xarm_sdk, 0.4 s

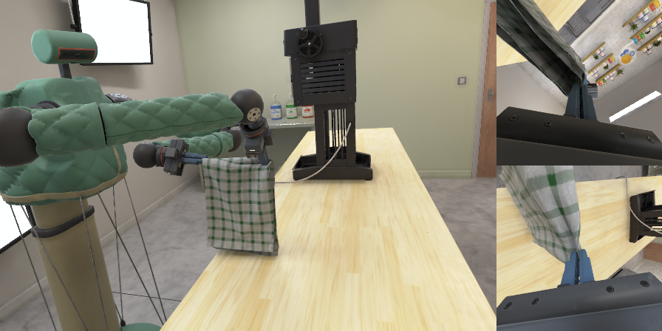R 867 -182 1255, 3 57 -82, 3 82 57, 4. L 667 -171 1259, 99 -5 -9, 10 58 81, 3. Camera 1092 -1110 1499, -28 93 -26, 96 26 -10
right.set_servo_cartesian([867.3, -182.1, 1254.7, 145.1, 0.3, 177.9])
right.set_gripper_position(30)
left.set_servo_cartesian([667.5, -170.9, 1259.0, 96.6, 35.6, 91.3])
left.set_gripper_position(20)

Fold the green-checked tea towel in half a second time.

right.set_servo_cartesian([864.1, -164.1, 1238.2, 145.0, 0.5, 177.7])
right.set_gripper_position(0)
left.set_servo_cartesian([663.2, -151.2, 1242.8, 96.5, 35.7, 91.2])
left.set_gripper_position(0)
